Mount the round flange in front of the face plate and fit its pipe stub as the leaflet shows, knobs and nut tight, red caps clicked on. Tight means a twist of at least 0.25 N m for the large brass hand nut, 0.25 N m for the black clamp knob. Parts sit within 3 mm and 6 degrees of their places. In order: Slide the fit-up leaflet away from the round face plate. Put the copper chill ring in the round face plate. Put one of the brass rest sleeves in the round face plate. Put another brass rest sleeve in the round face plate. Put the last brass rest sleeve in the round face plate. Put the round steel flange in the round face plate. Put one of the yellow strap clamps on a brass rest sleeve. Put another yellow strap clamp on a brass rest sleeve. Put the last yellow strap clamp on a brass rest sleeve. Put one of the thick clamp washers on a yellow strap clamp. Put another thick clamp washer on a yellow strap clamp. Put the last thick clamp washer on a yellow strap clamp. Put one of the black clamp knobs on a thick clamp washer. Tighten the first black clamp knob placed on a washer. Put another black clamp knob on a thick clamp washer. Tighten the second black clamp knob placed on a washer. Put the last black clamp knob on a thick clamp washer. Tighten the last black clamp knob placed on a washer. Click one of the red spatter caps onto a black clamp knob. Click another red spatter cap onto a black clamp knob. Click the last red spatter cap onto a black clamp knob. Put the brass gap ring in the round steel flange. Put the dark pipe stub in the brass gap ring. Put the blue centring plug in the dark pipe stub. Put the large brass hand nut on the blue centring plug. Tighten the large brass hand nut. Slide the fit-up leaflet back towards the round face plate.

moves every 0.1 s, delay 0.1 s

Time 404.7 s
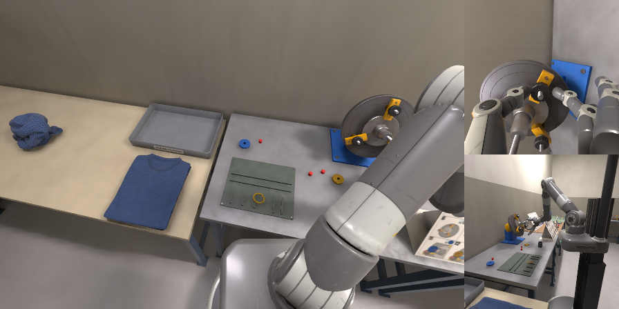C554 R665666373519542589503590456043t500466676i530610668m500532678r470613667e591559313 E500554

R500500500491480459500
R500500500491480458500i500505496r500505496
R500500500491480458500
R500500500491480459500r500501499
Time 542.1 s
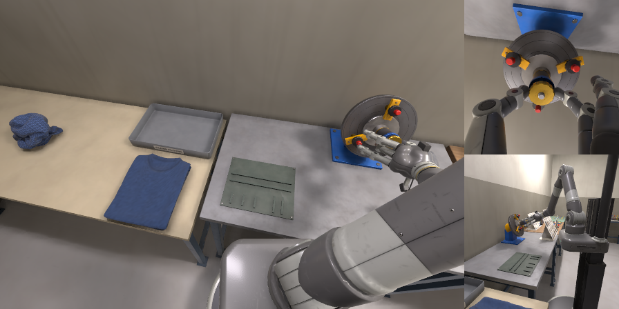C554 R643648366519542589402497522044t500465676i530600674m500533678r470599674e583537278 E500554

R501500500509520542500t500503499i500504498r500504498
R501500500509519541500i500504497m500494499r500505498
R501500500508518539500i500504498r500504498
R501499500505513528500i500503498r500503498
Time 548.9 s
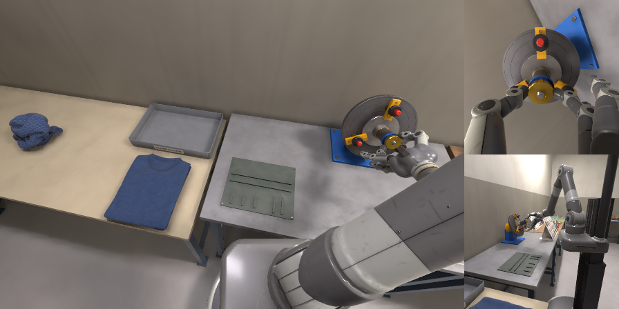C554 R642648367518542589426565484043t500464676i530595676m500531677r470595676e582537279 E500554

R501501499508520542500
R501502499509520542500
R501501499509520543500t500507498
R501501499508520543500t500505499m500493499
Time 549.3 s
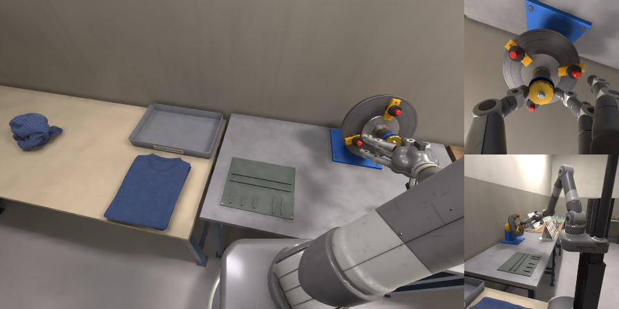C554 R643648367518542589402514513044t500465676i530595676m500532678r470595676e583537278 E500554

R501501499508520542500i500501499m500494499r500501499
R500501499509520542500t500504499i500503499r500503499
R500501500508520541500t500503499i500504498r500505498e502500496
R501500500508519539500i500505498m500494498r500505498
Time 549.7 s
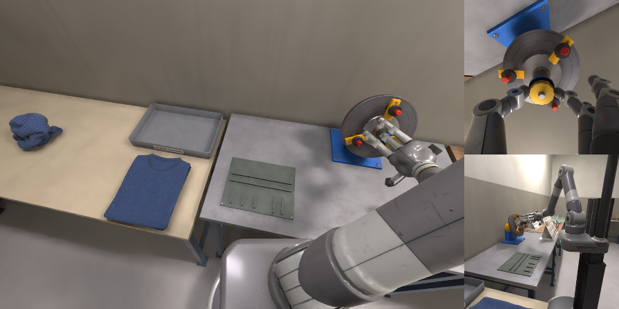C554 R643648367518542589428444541044t500465676i530598675m500533678r470598675e583537277 E500554

R501500500506513528500i500505498r500504498
R501501500502505512500t500504499i500503499m500491498
Rt500506499i500498501m500488497r500499500
Rt500508498i500498501m500484496r500497501
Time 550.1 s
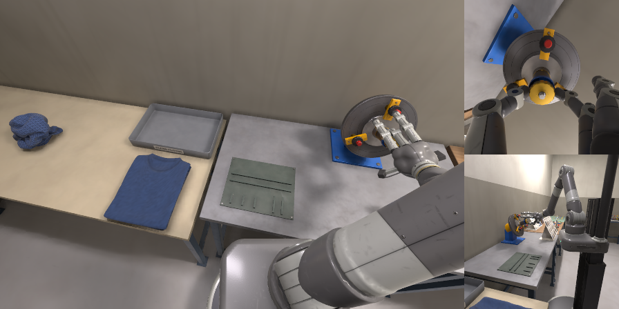C554 R643648367518542589450426545044t500466675i530601674m500533678r470600674e584537277 E500554

R500500500i500497501r500496502
Rt500504499i500499500m500492498r500500501
Rt500499500i500502499m500501500r500502499
R500500500499497493500t500498500m500502500
R500500500496491481500t500497500m500503500
R500501500493486470500t500497500m500503500
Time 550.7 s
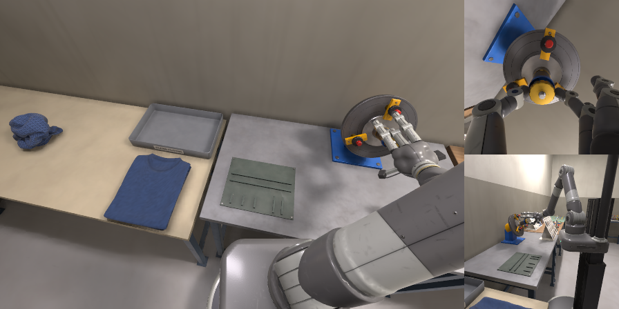C554 R643648367518542589442431544047t500465675i530602673m500535678r470600674e583537277 E500554

R500500500492482462500m500502500r500501500
R499500500492480459500
R500501500491480458500t500498500i500509495r500510494
R500501501491480457500i500516490r500516490
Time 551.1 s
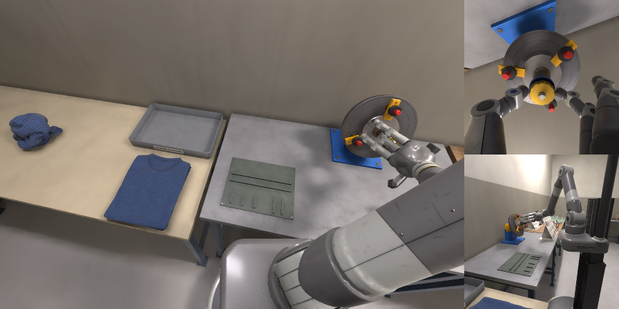C554 R643648367518542589405482527052t500462675i530602673m500537678r470601673e583537278 E500554

R500500501492480458500i500515490r500516489
R500500500492480458500i500510492r500513490e501500499
R500500499491480457500i500506495r500509493
R500500499491481458500i500505496r500506495
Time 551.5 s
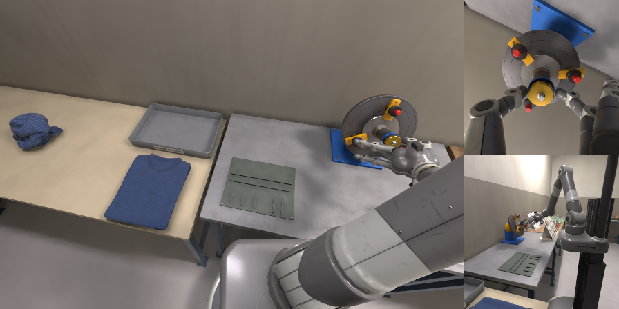C554 R643649367518542589412547495053t500461675i530617663m500537678r470620661e583537279 E500554

R500500500491480458500
R500501500491480458500i500505496
R500501500491480458500r500503497
R500500500491480458500
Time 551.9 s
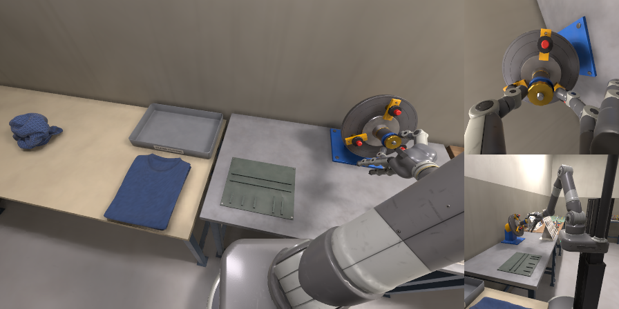C554 R643649367518542589465587466053t500461675i530623659m500537678r470621660e582537280 E500554

R500499500492480458500i500502498e501500498
R500500500492480458500t500500501r500505496
R501500499491480458500
R500500500491480458500i500503497r500502498
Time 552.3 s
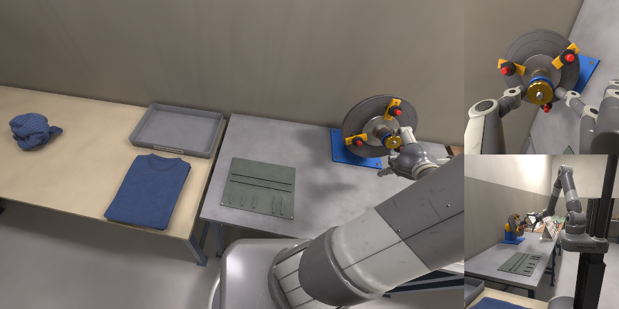C554 R643649367518542589536581454054t500460676i530622659m500537678r470624658e582537280 E500554

R500499500491480458500t500501500
R500499500491480458500
R500500500491480458500
R500500500491480458500e501500499
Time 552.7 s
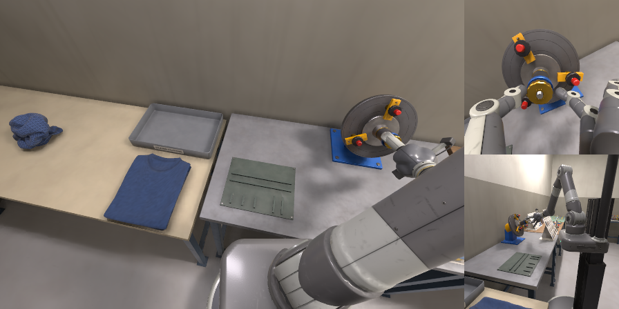C554 R643648367518542589588533466054t500460676i530622659m500537678r470624657e582537281 E500554

R500499500491480458500
R500499499492480459500
R499500500491480459500
R500500500491480458500
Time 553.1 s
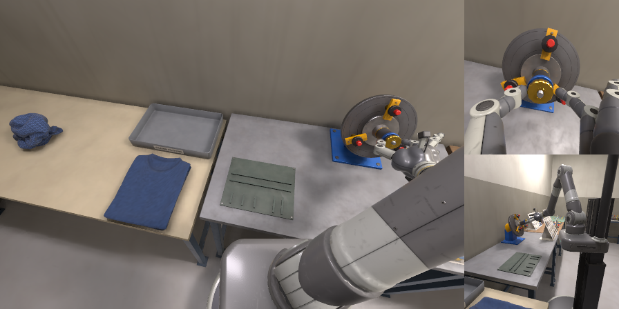C554 R643648367518542589595468496054t500460676i530622659m500537678r470624657e581537281 E500554

R500499500491480458500
R499500500492481459500
R499500500492481460500
R500500500493484467500e500500498
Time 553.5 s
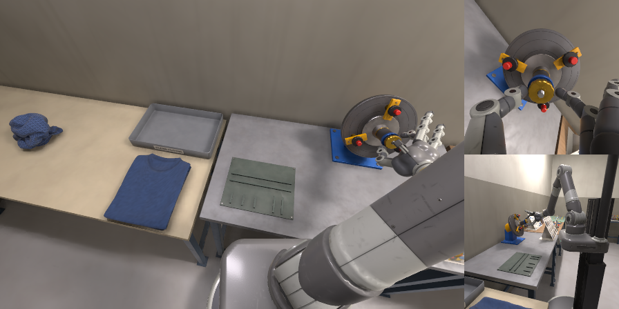C554 R643648367518542589553419527054t500460676i530622659m500537678r470624657e581537282 E500554

R500500500496492482500
hold
hold
R500500501500500501500
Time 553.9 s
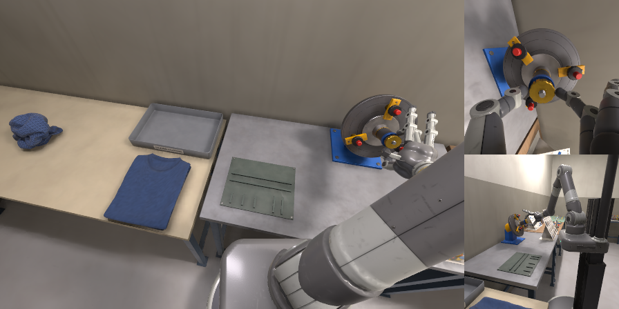C554 R643648367519542589529411536054t500460676i530622659m500537678r470624657e581536281 E500554

hold
hold
Rt500505499i500502498m500495500
R500500499501501502500
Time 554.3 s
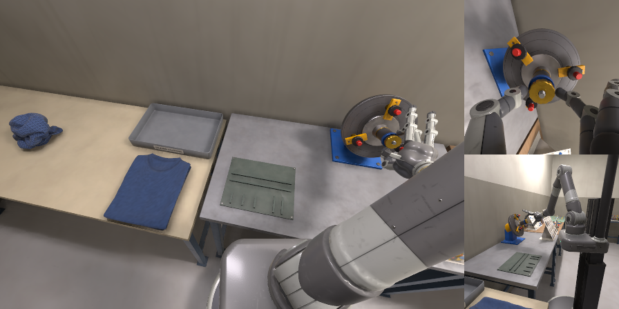C554 R643648367518542589529411536052t500461676i530622659m500536678r470624657e581537282 E500554

R500500499503506512500t500501500m500499500
R500500500505511524500t500507499i500502498m500490498r500497502
R500500500507516533500t500515496i500498501m500477493r500493506
R500500500508519539500t500521494i500495504m500469489r500492506
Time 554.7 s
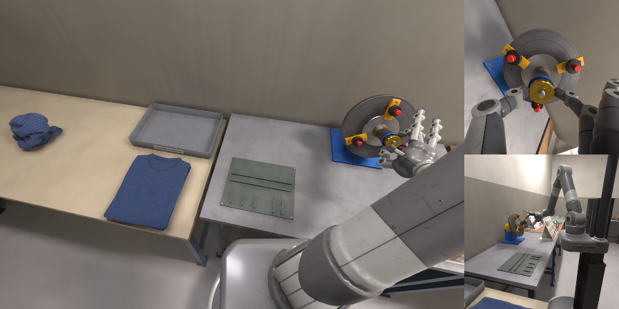C554 R643648367519542589562425523043t500465675i530619662m500532677r470621660e581537281 E500554

R500500500509520542500t500517495i500493505m500474491r500492506
R501500499509520543500t500516496i500495504m500477493r500492506
R501500499509520542500t500513497i500497502m500481495r500492505e503500496
R501500499509520542500t500512498i500499500m500484496r500492505
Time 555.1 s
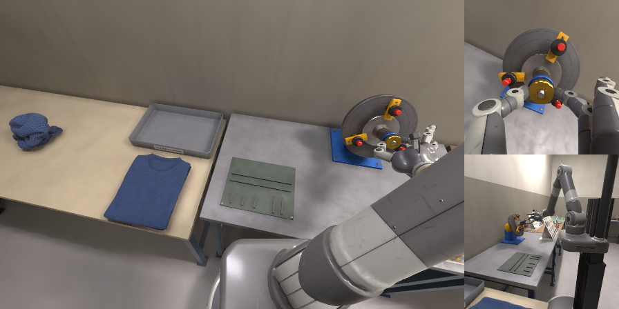C554 R643648367518542589597478490043t500465675i530609670m500531677r470611667e582537281 E500554

R501500499509520542500t500510498m500486497r500492505
R501500500509520542500t500509498i500501499m500488497r500492505
R501500500509520542500t500508498m500491498r500492505
R501501499509520542500m500492498r500492504
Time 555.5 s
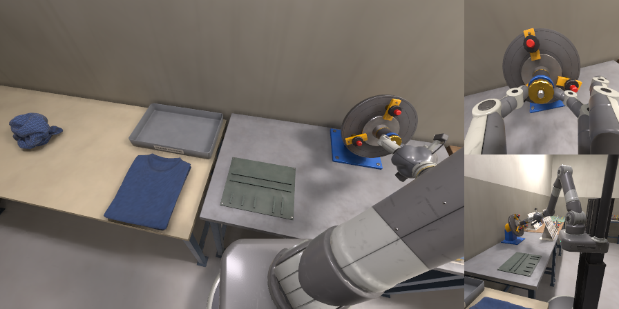C554 R643648367518542589582543463043t500464676i530603674m500531677r470601673e582537280 E500554

R501501499509520542500t500507499r500494503
R501500500509520542500t500508498r500496502
R501500500508521542500t500509498m500491498e501500496
R502501499508521542500
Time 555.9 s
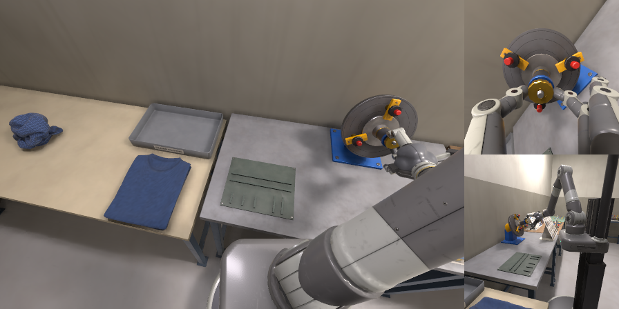C554 R643648367518542589525585454044t500464676i530603674m500531677r470596676e582537280 E500554

R502501499509520542500
R502501499509520543500
R502501499508520543500
R502501499508521542500
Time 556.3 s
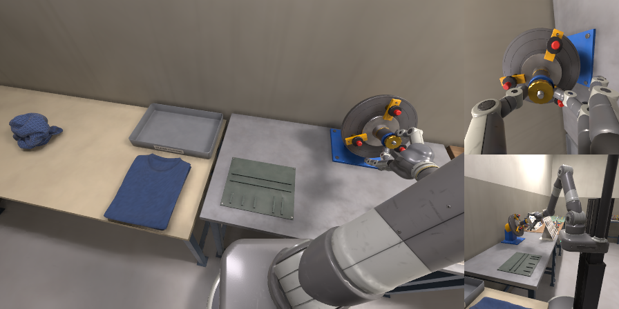C554 R643648367518542589454583470044t500464676i530603674m500531677r470595676e583537279 E500554

R501501499508521542500
R501502499509520542500
R501502499509520542500
R501502499508520543500t500508498m500492498r500499500e502500496
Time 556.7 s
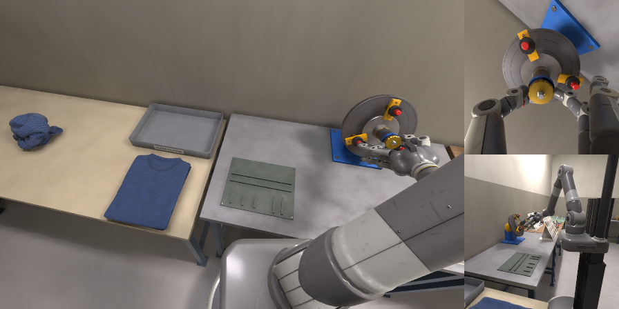C554 R643648367518542589408538501044t500464676i530603674m500531678r470595676e583537279 E500554

R501501499508520543500
R501501499509520542500t500507499
R500501500509520542500t500508499m500490498
R500501499508520543500m500488497
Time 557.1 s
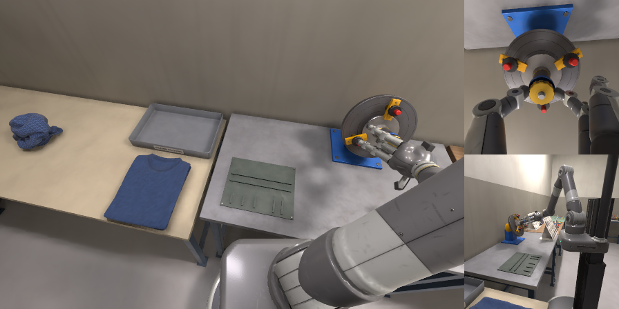C554 R643648367518542589409473532044t500465676i530603674m500533678r470594676e583537278 E500554

R500501500508519541500
R500501500508518538500t500506499m500490498
R500500500506513528500t500505499m500492499
R500500500502506512500t500504499i500506496m500493499r500503499
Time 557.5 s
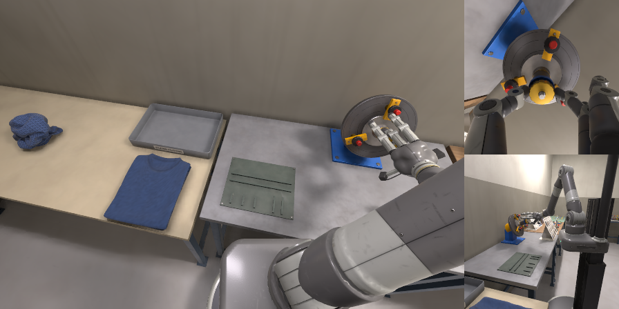C554 R643648367518542589448427545044t500466676i530603674m500533678r470594676e583537278 E500554

Rt500503499i500508495m500494499r500505498e501500496
Rt500502499i500510494m500495499r500508496
Ri500510493r500509495
Ri500505496r500508496
